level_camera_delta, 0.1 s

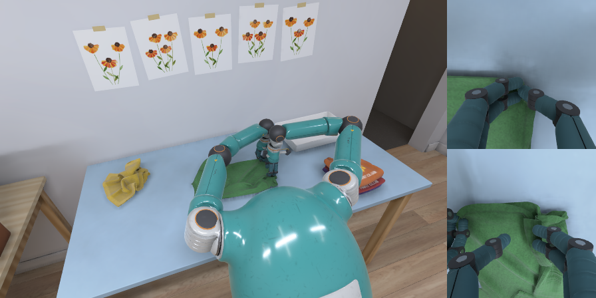R 173 788 856, -8 99 14, 15 15 -98, 30, tips 0 -24 145, 12 23 147, -12 23 146. L 172 819 983, 3 98 20, 98 -7 16, 0, tips 0 4 141, 12 -6 145, -12 -7 144. Base. Camera 843, -4 60 80, 100 6 0

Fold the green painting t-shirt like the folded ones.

R506480496502500501499t500500500i500500500m500500500 L500500500t500478485i500520489m500520489 B500500500
